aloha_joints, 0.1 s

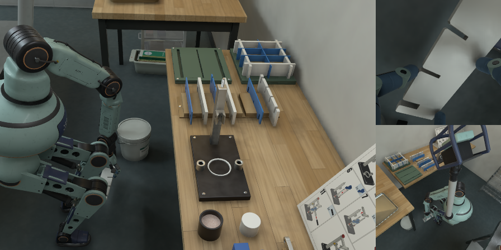R joints -33 115 61 -115 5 -23, 149 210 111, -7 -1 -100, -99 15 7, 92, tips 0 -38 146, 52 32 146, -53 33 146. Torso joints 110. Base. Camera 306 -1115 1556, 14 76 -64, 99 -12 7
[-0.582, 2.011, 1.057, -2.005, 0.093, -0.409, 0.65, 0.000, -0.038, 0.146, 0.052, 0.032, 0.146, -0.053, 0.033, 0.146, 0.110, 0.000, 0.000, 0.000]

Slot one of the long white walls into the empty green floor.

[-0.584, 1.986, 1.095, -2.140, 0.101, -0.272, 0.60, 0.000, -0.032, 0.145, 0.051, 0.031, 0.146, -0.052, 0.030, 0.146, 0.110, 0.000, 0.000, 0.000]
